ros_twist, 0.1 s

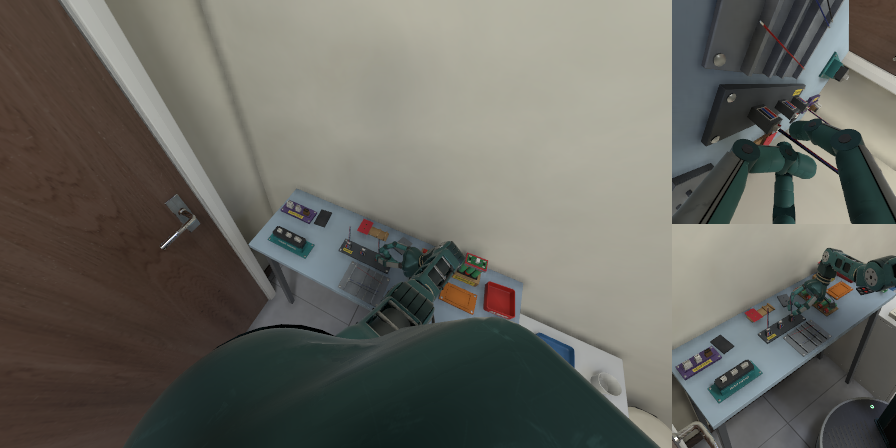R 327 -405 56, 81 35 -47, 43 19 88, 19, tips 0 22 123, 13 8 152, -13 8 152. Base. Head -35 55. Camera 89 -42 824, 47 -33 -82, -57 -82 0

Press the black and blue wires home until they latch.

twist: {linear: {x: 0.003, y: 0.008, z: 0.008}, angular: {x: 0.00, y: 0.00, z: 0.00}}
gripper: {position: 0.019}
thumb: {thumb_x: 0.000, thumb_y: 0.000, thumb_z: 0.000}
index: {index_x: 0.000, index_y: 0.000, index_z: 0.000}
middle: {middle_x: 0.000, middle_y: 0.000, middle_z: 0.000}
cmd_vel: {linear: {x: 0.000, y: 0.000}, angular: {z: 0.00}}
head: {pan: 0.00, tilt: 0.00}
